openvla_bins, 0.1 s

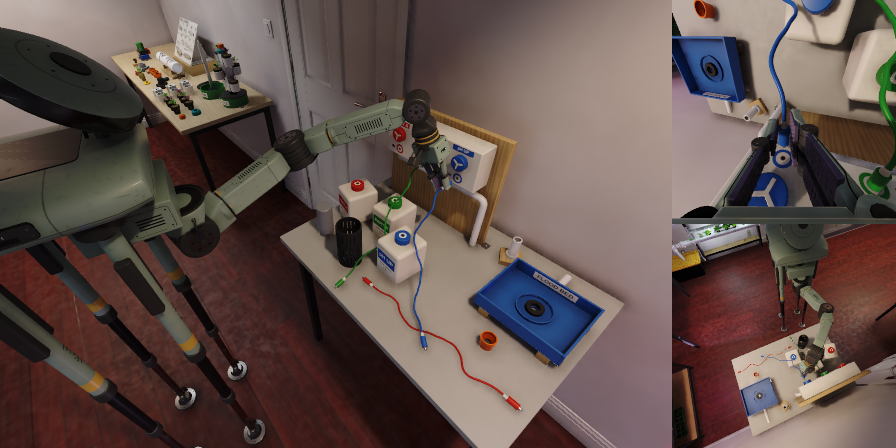R 311 -118 978, 43 73 53, -56 -25 79, 13. Base. Camera 864, -7 -74 -67

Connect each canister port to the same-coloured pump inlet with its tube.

129 128 128 128 128 128 0 128 128 128
